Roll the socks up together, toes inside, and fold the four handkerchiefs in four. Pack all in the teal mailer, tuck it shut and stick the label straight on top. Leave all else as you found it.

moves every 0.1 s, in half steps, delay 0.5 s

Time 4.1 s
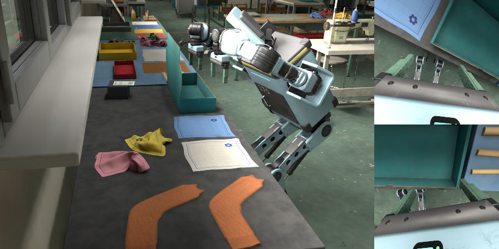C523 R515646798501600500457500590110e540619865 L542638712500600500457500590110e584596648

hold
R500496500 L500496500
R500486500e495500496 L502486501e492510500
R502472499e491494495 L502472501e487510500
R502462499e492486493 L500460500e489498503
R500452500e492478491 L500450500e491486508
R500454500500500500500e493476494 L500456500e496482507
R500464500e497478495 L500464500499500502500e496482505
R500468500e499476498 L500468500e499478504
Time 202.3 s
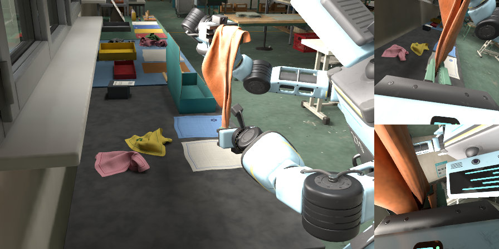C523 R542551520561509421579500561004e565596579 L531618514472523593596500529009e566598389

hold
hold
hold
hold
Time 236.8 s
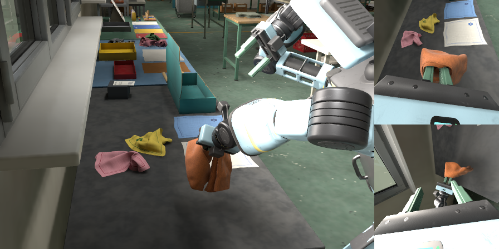C523 R545574529430565468559576526070e580585607 L517628503471559575594531512014e567563401

L499506498510480474500
L499506498512478472500
L501506498512478472500
L501506498512478474500
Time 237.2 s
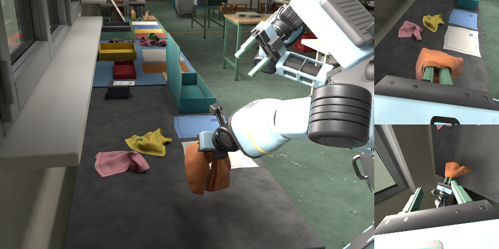C523 R545574529430565468559576526070e580585607 L517629502470558575595509530014e567562402

L499506498512478474500
L498506499512478472500
L498506499512480472500
L501504498512480474500e501496504
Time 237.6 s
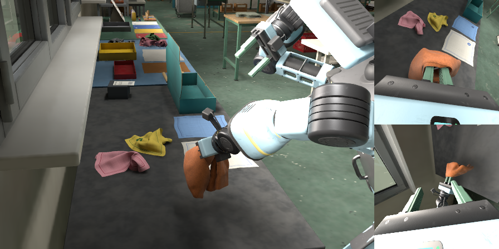C523 R545574529430565468559576526070e580585607 L516630502470558576588487545014e567562402

L499504498510478474500
L499506498510478472500
L501506498512480474500
L501504498507488483500
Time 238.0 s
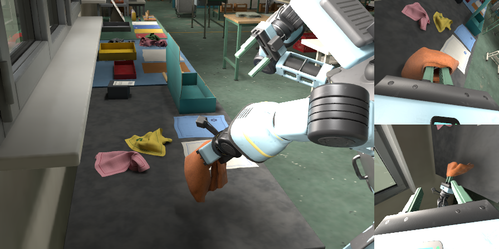C523 R545574529430565468559576526070e580585607 L516632502470558576575465556014e567562403

hold
hold
L499500502500500500500
hold
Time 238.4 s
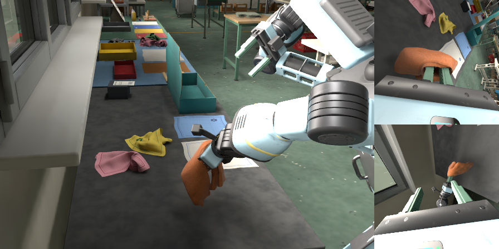C523 R545574529430565468559576526070e580585607 L516633501469557576554445564014e567562403

L500500500
hold
hold
hold
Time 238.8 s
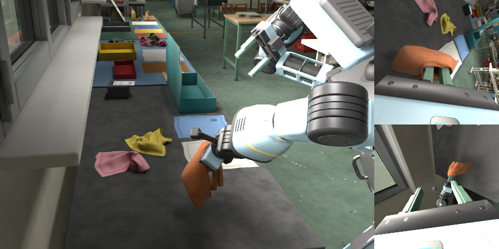C523 R545574529430565468559576526070e580585607 L516633501469558576552443564014e567562403

hold
hold
L500500500500500500493
L500500500500500500493
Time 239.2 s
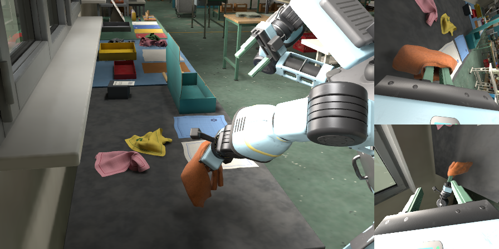C523 R545574529430565468559576526070e580585607 L516633501469558576552443564014e567562403

hold
L500500500500500500505
L500500500500500500495
hold
hold
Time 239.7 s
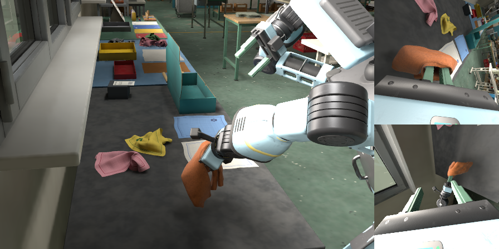C523 R545574529430565468559576526070e580585607 L516633501469558576552443564004e567562403

hold
hold
hold
hold
